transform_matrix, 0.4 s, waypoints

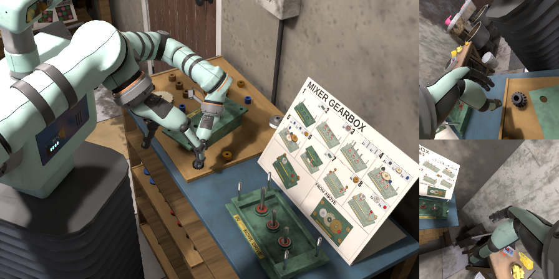R 432 -136 1312, 0 0 -100, 100 0 0, 81, tips 13 -10 103, 18 89 104, 3 90 105. L 314 274 925, 1 0 -100, -10 99 0, 29, tips 13 -18 105, 20 -60 106, 5 -61 105. Base. Camera 711 -659 1848, -28 70 -65, 93 37 0
right matrix: -0.001 1.000 -0.003 0.432 1.000 0.001 -0.001 -0.136 -0.001 -0.003 -1.000 1.312; gripper: 0.081; thumb: 0.013 -0.010 0.103; index: 0.018 0.089 0.104; middle: 0.003 0.090 0.105
left matrix: -0.995 -0.100 0.011 0.314 -0.100 0.995 0.005 0.274 -0.011 0.004 -1.000 0.925; gripper: 0.029; thumb: 0.013 -0.018 0.105; index: 0.020 -0.060 0.106; middle: 0.005 -0.061 0.105
base: 0.000 0.000 0.000

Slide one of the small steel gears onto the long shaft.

right matrix: -0.001 1.000 -0.003 0.432 1.000 0.001 -0.003 -0.136 -0.003 -0.003 -1.000 1.312
left matrix: -1.000 0.003 -0.001 0.287 0.003 1.000 0.004 0.286 0.001 0.004 -1.000 0.914; gripper: 0.030; middle: 0.005 -0.060 0.105
